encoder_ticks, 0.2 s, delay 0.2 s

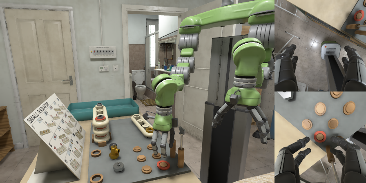R joints -25 35 27 33 140 118 -36, 597 40 98, -1 0 -100, -93 -36 1, 56, tips 19 -36 146, 18 36 147, -18 36 147, -18 -36 146. L joints 8 -27 93 51 70 -159 151, 460 253 210, 0 0 -100, 0 -100 0, 126, tips 18 74 147, 18 -74 147, -18 -74 147, -18 74 147. Torso joints 836. Base. Camera 1043 424 458, -62 -75 -21, -77 64 -2
1767,2443,2359,2429,3644,3391,1639,56,19,-36,146,18,36,147,-18,36,147,-18,-36,146,2142,1744,3105,2624,2840,239,3770,126,18,74,147,18,-74,147,-18,-74,147,-18,74,147,836,0,0,2048

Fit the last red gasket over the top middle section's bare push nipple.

1767,2493,2228,2404,3727,3230,1714,55,19,-36,146,18,34,147,-18,34,147,-18,-34,147,2142,1743,3105,2624,2840,239,3770,126,18,74,147,18,-74,147,-18,-74,147,-18,74,147,836,0,0,2048
